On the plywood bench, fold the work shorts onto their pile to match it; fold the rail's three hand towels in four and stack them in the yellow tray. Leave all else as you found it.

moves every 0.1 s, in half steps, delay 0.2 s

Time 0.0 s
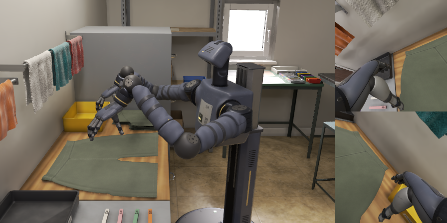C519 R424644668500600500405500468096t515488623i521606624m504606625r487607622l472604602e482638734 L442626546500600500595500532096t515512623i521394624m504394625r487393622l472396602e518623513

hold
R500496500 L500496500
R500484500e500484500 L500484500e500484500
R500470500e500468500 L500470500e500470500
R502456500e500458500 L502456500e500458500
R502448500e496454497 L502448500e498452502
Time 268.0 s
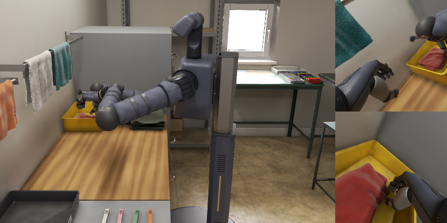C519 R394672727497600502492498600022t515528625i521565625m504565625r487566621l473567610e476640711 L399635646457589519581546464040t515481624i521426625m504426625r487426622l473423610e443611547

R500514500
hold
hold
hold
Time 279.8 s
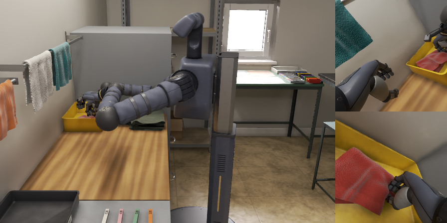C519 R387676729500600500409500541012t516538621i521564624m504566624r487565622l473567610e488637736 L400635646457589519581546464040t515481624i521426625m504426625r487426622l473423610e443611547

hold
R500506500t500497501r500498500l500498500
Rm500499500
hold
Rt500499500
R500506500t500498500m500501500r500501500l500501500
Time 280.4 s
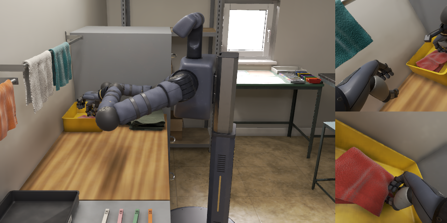C519 R387676729500600500409500541018t515532624i521564625m504565625r487561622l473563610e488637736 L400635646457589519581547464040t515481624i521426625m504426625r487426622l473423610e443611547

Rt500497501m500500501r500503500l500503500
R500508500r500504500l500504500
Rt500500501i500499501m500497501r500501500l500501500
Rt501511497i500496499m500497499r500496500l500497500
Rt502522492i500490497m500494497l500495500
R502508500t502523491i500489496m500494497r500496500
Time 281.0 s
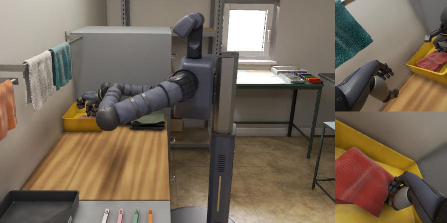C519 R386676729500600500409500541017t515532624i521563625m504564626r487563622l473565610e488637736 L400635646457588519581547464040t515481624i521426625m504426625r487426622l473423610e443611547

Rt502517493
Rt504523489i499486495m501493497
Rt504523489r500499500
Rt504523489i499485495l500499500
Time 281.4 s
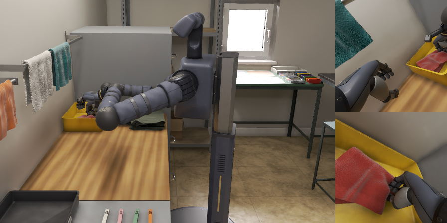C519 R387676729500600500409500541004t515542621i521561624m504562624r487559622l473561610e488637736 L400635646457589519581547464040t515481624i521426625m504426625r487426622l473423610e443611547

R500508500m500492497r500499500
Rt504523488i499484494m500491497r500499500l500498500
Rt504524488r500498500
R502508500i499483494m500491497
Rm500491497
Rl500499500
Rt504525487m501490496r500499500
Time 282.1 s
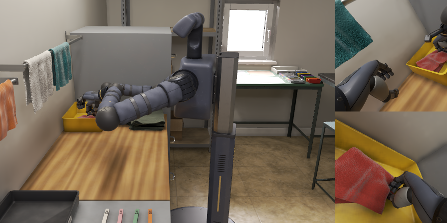C519 R387676729500600500409500541003t515543622i522560625m504561625r487556622l473558610e488637736 L400635646457589519581547464040t515481624i521426625m504426625r487426622l473423610e443611547

R500506500i498482493l500499500
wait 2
Rl500499500
Rt504526487
hold
Rm500490496
Rr500499500
R500500500500500500500
R498494500
R498486502
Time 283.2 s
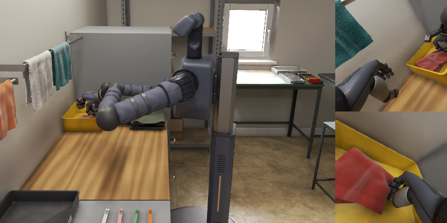C519 R386676729500600500409500541003t515543622i520560625m504561625r487555622l473557610e488637736 L400635646457589519581547464040t515481624i521426625m504426625r487426622l473423610e443611547

R496478499i500481493
R496472499m500489496
R496470497t504526486l500499500
R494472499t504527486r500499500
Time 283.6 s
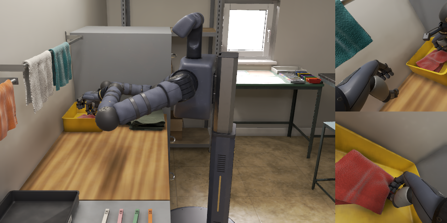C519 R386674729500600500409500541003t515543622i521560625m504561625r487555622l473557610e487636736 L399635646458589519581546464040t515481624i521426625m504426625r487426622l473423610e443611547

R496484499
R500494500
Rm501489495
hold
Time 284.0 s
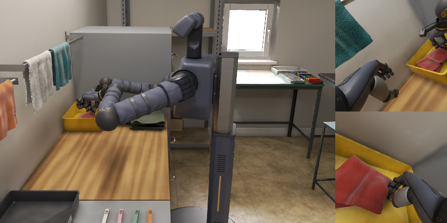C519 R385669729500600500409500541003t515542622i522559625m504560625r487554622l473556610e485635736 L399635646457589519581546464040t515481624i521426625m504426625r487426622l473423610e443611547

hold
R498484500502500502500
R494466497501500504500
R493446495503500508500
R493434491505500511500
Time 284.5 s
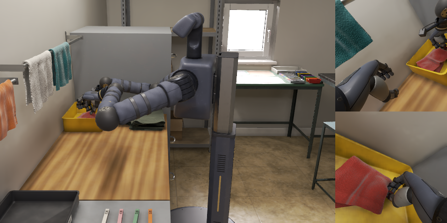C519 R385666729499600500409499541002t516542622i523559625m504560625r487554621l473556610e485634736 L399635646457589519581546464040t515481624i521426625m504426625r487426622l473423610e443611547

R493428489506500513500i497481492
R496428487506500513500
R498428484506498513500
R501430480504496513500
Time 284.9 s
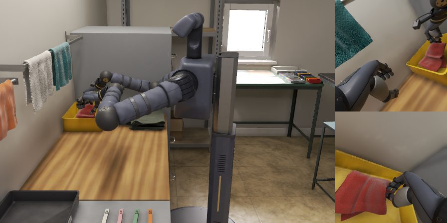C519 R383653727491599504409490541002t515543622i521560625m504560625r487554621l473556610e484631737 L399635646457589519581546464040t515481624i521426625m504426625r487426622l473423610e443611547

R503432476504494513500e495482509
R504434472506494513500t505527486
R505434464506494513500
R504436460506494513500
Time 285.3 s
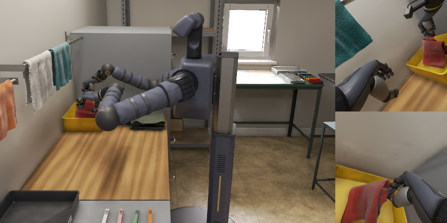C519 R383638723481598507410480537002t514543622i519560625m504560625r487554621l473556610e483628739 L399635646457589519581546464040t515481624i521426625m504426625r487426622l473423610e443611547

R504436458504494513500
R506440458504494515500
R508440461504492515500l500499500
R510442459504490513500
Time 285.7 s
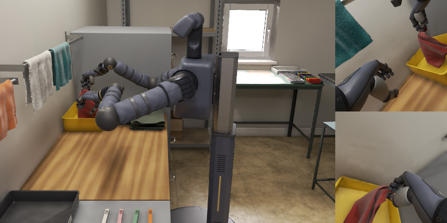C519 R383626715472596510410471533002t514543622i519560625m504560626r487554621l473556610e480626738 L399635646457589519581546464040t515481624i521426625m504426625r487426622l473423610e443611547

R514442458504490513500
R518444456504490515500
R522446457504488515500
R524448457502488512500e492486499
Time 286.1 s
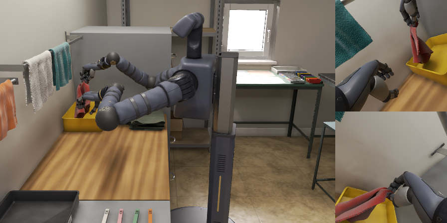C519 R385611706461591511412459525002t514544622i519561626m504561626r487554621l473555610e478623736 L399635646457589519581546464040t515481624i521426625m504426625r487426622l473423610e443611547

R519458462503492510500e492486499
R514470472503494508500
R508486485
hold
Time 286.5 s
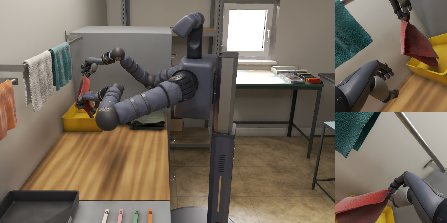C519 R389601697452587510415451518002t515544622i519561626m504561626r487554621l473555610e476621735 L400635646457589519581547464040t515481624i521426625m504426625r487426622l473423610e443611547

hold
hold
hold
hold
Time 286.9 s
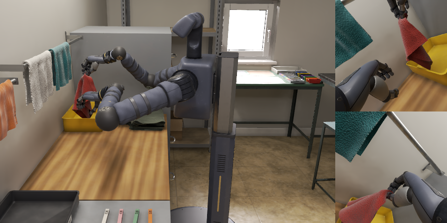C519 R390600696451587510415450517002t515544622i519561626m504561626r487554621l473555610e476621735 L399635646457589519581546464040t515481624i521426625m504426625r487426622l473423610e443611547

hold
hold
hold
hold
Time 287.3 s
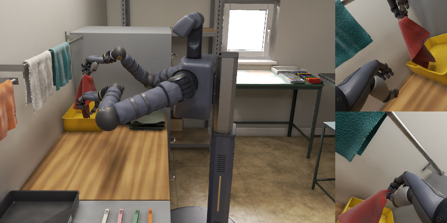C519 R390600696451587510415450517002t515544622i519561626m504561626r487554621l473555610e476621735 L399635646457589519581546464040t515481624i521426625m504426625r487426622l473423610e443611547

hold
hold
hold
hold
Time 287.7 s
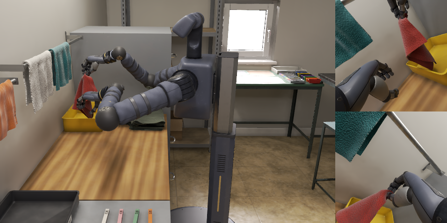C519 R390600696451587510415450517002t515544622i519561626m504561626r487554621l473555610e476621735 L399635646457589519581546464040t515481624i521426625m504426625r487426622l473423610e443611547

hold
hold
hold
hold
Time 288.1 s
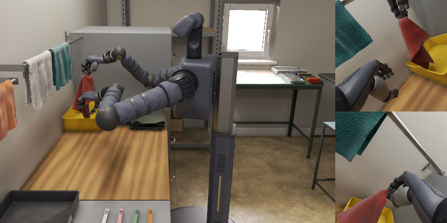C519 R390600696451587510415450517002t515544622i519561626m504561626r487554621l473555610e476621735 L399635646457589519581546464040t515481624i521426625m504426625r487426622l473423610e443611547

hold
hold
hold
hold
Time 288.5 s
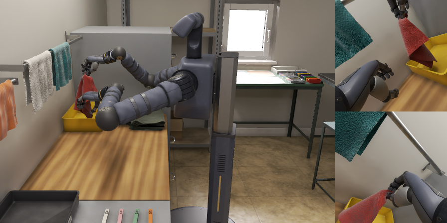C519 R390600696451587510415450517002t515544622i519561626m504561626r487554621l473555610e476621735 L399635646457589519581546464040t515481624i521426625m504426625r487426622l473423610e443611547

hold
hold
hold
hold
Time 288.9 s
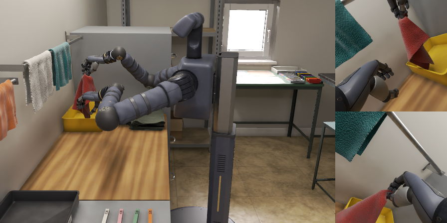C519 R390600696451587510415450517002t515544622i519561626m504561626r487554621l473555610e476621735 L399635646457589519581546464040t515481624i521426625m504426625r487426622l473423610e443611547

hold
hold
hold
hold
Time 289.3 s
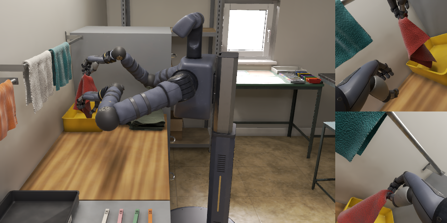C519 R390600696451587510415450517002t515544622i519561626m504561626r487554621l473555610e476621735 L399635646457589519581546464040t515481624i521426625m504426625r487426622l473423610e443611547

hold
hold
hold
hold
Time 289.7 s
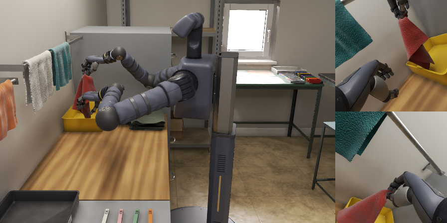C519 R390600696451587510415450517002t515544622i519561626m504561626r487554621l473555610e476621735 L399635646457589519581546464040t515481624i521426625m504426625r487426622l473423610e443611547

hold
hold
hold
hold
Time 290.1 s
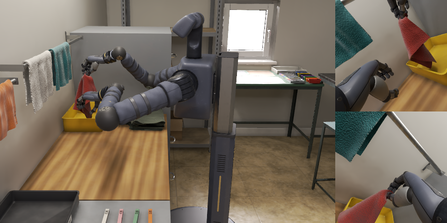C519 R390600696451587510415450517002t515544622i519561626m504561626r487554621l473555610e476621735 L399635646457589519581546464040t515481624i521426625m504426625r487426622l473423610e443611547

hold
hold
hold
hold
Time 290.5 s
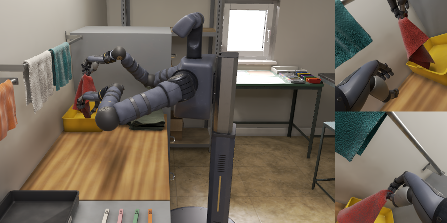C519 R390600696451587510415450517002t515544622i519561626m504561626r487554621l473555610e476621735 L399635646457589519581546464040t515481624i521426625m504426625r487426622l473423610e443611547

hold
hold
hold
hold
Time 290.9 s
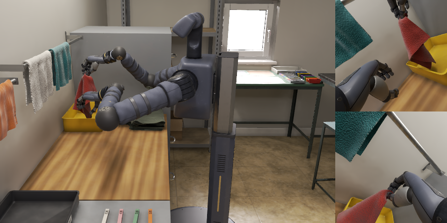C519 R390600696451587510415450517002t515544622i519561626m504561626r487554621l473555610e476621735 L399635646457589519581546464040t515481624i521426625m504426625r487426622l473423610e443611547

hold
hold
hold
hold
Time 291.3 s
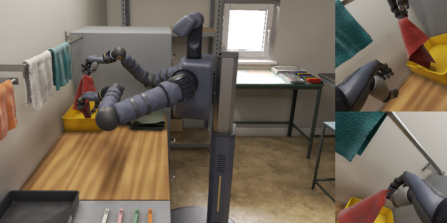C519 R390600696451587510415450517002t515544622i519561626m504561626r487554621l473555610e476621735 L399635646457589519581546464040t515481624i521426625m504426625r487426622l473423610e443611547

hold
hold
hold
hold
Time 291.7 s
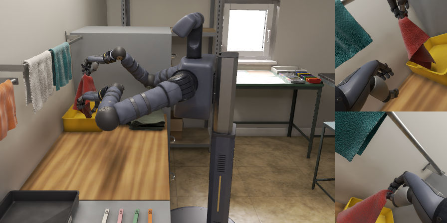C519 R390600696451587510415450517002t515544622i519561626m504561626r487554621l473555610e476621735 L399635646457589519581546464040t515481624i521426625m504426625r487426622l473423610e443611547

hold
hold
hold
hold
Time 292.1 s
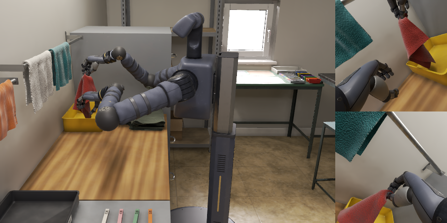C519 R390600696451587510415450517002t515544622i519561626m504561626r487554621l473555610e476621735 L399635646457589519581546464040t515481624i521426625m504426625r487426622l473423610e443611547

hold
hold
hold
hold
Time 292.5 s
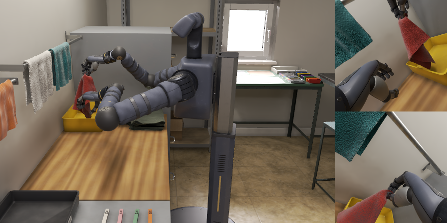C519 R390600696451587510415450517002t515544622i519561626m504561626r487554621l473555610e476621735 L399635646457589519581546464040t515481624i521426625m504426625r487426622l473423610e443611547

hold
hold
hold
hold
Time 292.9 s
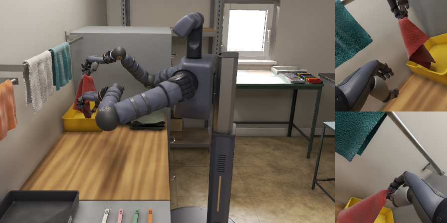C519 R390600696451587510415450517002t515544622i519561626m504561626r487554621l473555610e476621735 L399635646457589519581546464040t515481624i521426625m504426625r487426622l473423610e443611547

hold
hold
hold
hold
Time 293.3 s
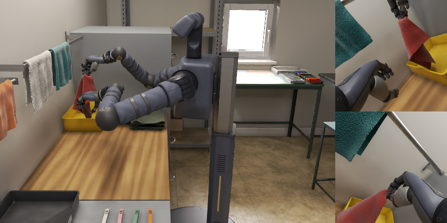C519 R390600696451587510415450517002t515544622i519561626m504561626r487554621l473555610e476621735 L399635646457589519581546464040t515481624i521426625m504426625r487426622l473423610e443611547

hold
hold
hold
hold
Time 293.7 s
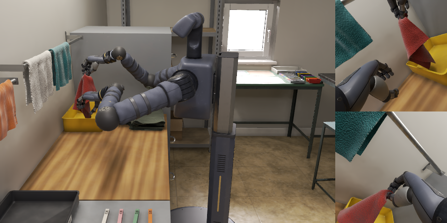C519 R390600696451587510415450517002t515544622i519561626m504561626r487554621l473555610e476621735 L399635646457589519581546464040t515481624i521426625m504426625r487426622l473423610e443611547

hold
hold
hold
hold
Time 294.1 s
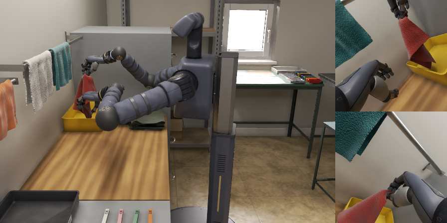C519 R390600696451587510415450517002t515544622i519561626m504561626r487554621l473555610e476621735 L399635646457589519581546464040t515481624i521426625m504426625r487426622l473423610e443611547

hold
hold
hold
hold
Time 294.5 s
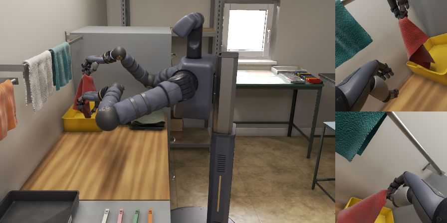C519 R390600696451587510415450517002t515544622i519561626m504561626r487554621l473555610e476621735 L399635646457589519581546464040t515481624i521426625m504426625r487426622l473423610e443611547

hold
hold
hold
hold
hold
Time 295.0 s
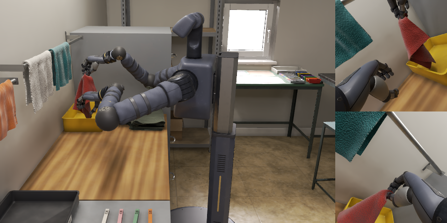C519 R390600696451587510415450517002t515544622i519561626m504561626r487554621l473555610e476621735 L399635646457589519581546464040t515481624i521426625m504426625r487426622l473423610e443611547

B496500500
B483500500
R504496499 B467500500
B456500500
B453500500
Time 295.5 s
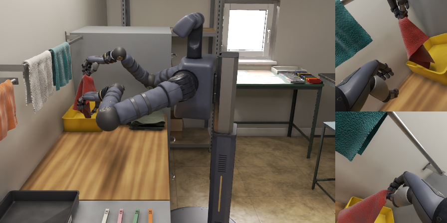C519 R392602695452587510415451517002t515544622i519561626m504561626r487554621l473555610e483621734 L402636645458589519581546463040t515481624i521426625m504426625r487426622l473423610e450611545

B457500500
B469500500
B486500501
Rm500488495 B498500509
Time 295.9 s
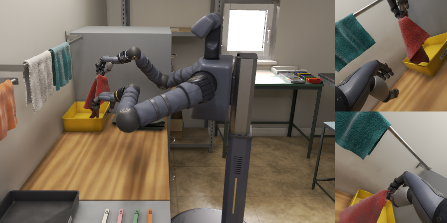C519 R415599690450586510415449517002t515544622i519561626m504561626r487554621l473555610e500621730 L424634641457588519580547464040t515481624i521426625m504426625r487426622l473423610e467611541

B502500525
R498500498 B501500543
R503496492r500499500 L505496493 B500500557
R503496490i501479492 B499500566
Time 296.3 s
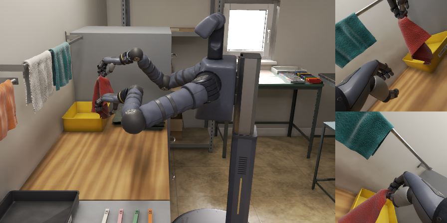C519 R411601684451587507414450513002t515544622i519561626m503560626r487554621l473555610e494621725 L423636635457589516582546467040t515481624i521426625m504426625r487426622l473423610e473611535

L501500496 B500500568
B500500564
Rt504527486 B500500555
B500500542
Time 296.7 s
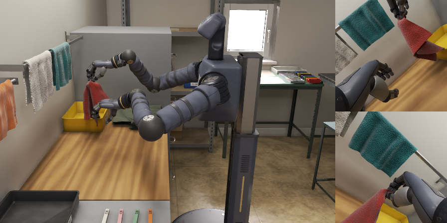C519 R404600652450587498413450496001t516544622i520561626m503560626r487553621l473555610e476621709 L425635606454589508587546484040t515481624i521426625m504426625r487426622l473423610e494611518

L502498502 B500500525
R501500504l500499500 L499500504
R499500508m501488495 L497500506
hold
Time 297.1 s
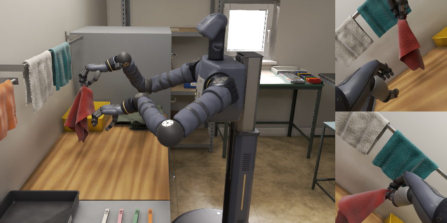C519 R403600633451587493414450487001t516544622i520561626m503560626r487553621l473555610e470621700 L429635590454588503588547493040t515481624i521426625m504426625r487426622l473423610e504611512

Ri500478491r500499500
hold
Rt502528485
Rt501528485
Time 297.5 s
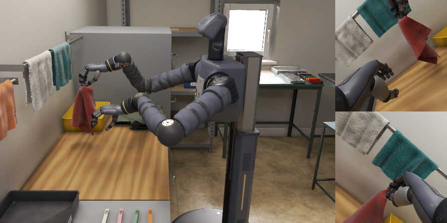C519 R402600635451587493414450487001t518544622i524560626m504560626r487552622l473554610e470621701 L428635591454589503588546493040t515481624i521426625m504426625r487426622l473423610e503611512

hold
hold
hold
hold
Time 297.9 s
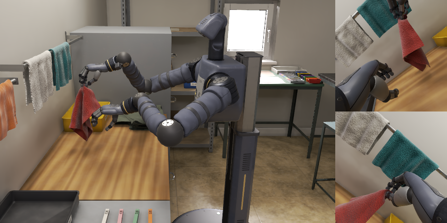C519 R402600635451587493414450487001t519543623i526559626m504560626r487552621l473554610e470621701 L428635591454589503588546493040t515481624i521426625m504426625r487426622l473423610e503611512

hold
hold
hold
hold
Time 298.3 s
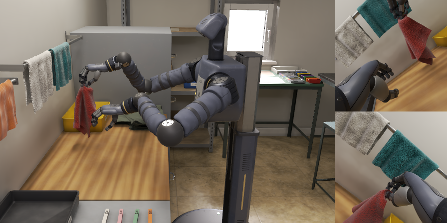C519 R402600635451587493414450487001t519543623i526559626m504560626r487552621l473554610e470621701 L428635591454589503588546493040t515481624i521426625m504426625r487426622l473423610e503611512

hold
hold
hold
R498504502500494500500 L504496486500502500500
